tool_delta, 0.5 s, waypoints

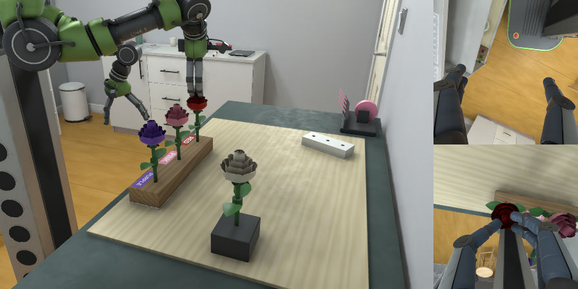R -53 260 918, 0 100 0, -8 0 -100, 15, tips 0 -16 145, 12 16 147, -12 16 147. L -325 439 1172, 15 99 0, -99 15 1, 126, tips 0 75 145, 12 -74 147, -12 -74 147. Base. Camera 1308, 0 42 91, 100 0 0

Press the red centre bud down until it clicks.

R499500498500500500511t500494500i500504500m500504500 L500500500 B500500500
